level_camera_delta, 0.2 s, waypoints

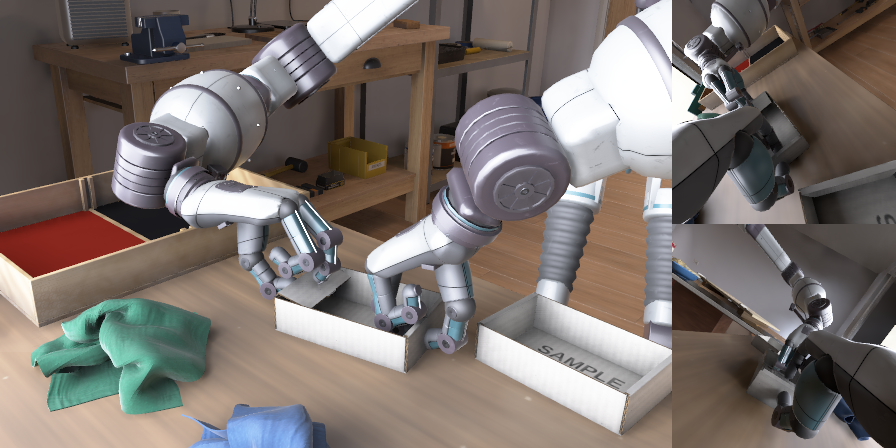R -30 366 694, 47 83 -30, 72 -56 -42, 13, tips 25 34 133, 26 81 135, 8 54 93. L 92 396 619, 9 99 -8, 77 -12 -62, 0, tips 25 -44 132, 28 -67 133, 9 -57 76. Camera 401, 0 38 93, 100 0 0

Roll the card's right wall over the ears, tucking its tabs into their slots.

R503507497509500514499t499501501i500500500m499500500 L501506500501500500500t500492498i501504498m500501502
